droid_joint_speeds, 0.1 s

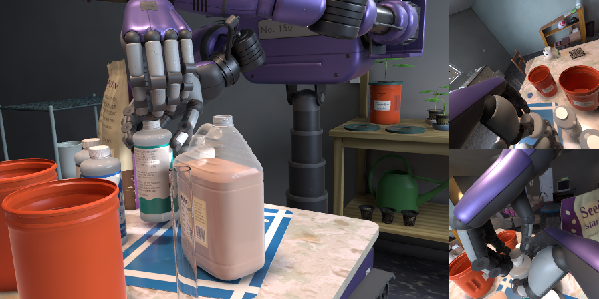R joints 86 -2 -89 79 26 -103 159, 927 104 227, 68 28 -68, 38 -93 0, 72, tips 26 33 217, 36 132 219, 7 131 219, -22 125 213, -48 129 191. L joints 94 4 -74 63 44 -113 97, 943 102 301, 0 0 -100, -62 -79 0, 29, tips 27 -53 217, 37 -106 219, 6 -111 220, -22 -103 213, -48 -106 191. Torso joints 416. Camera 1529 767 386, -77 -61 -21, -61 79 -4

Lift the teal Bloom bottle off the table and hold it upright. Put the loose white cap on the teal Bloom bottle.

[-0.05, 0.00, -0.03, -0.02, -0.02, 0.03, 0.02, 0.66, 0.000, 0.000, 0.000, 0.000, 0.000, 0.000, 0.000, 0.000, 0.000, 0.000, 0.000, 0.000, 0.000, 0.000, 0.000, -0.01, 0.03, -0.14, 0.04, 0.12, 0.08, 0.10, 0.91, 0.000, 0.000, 0.000, 0.000, 0.000, 0.000, 0.000, 0.000, 0.000, 0.000, 0.000, 0.000, 0.000, 0.000, 0.000, 0.035]
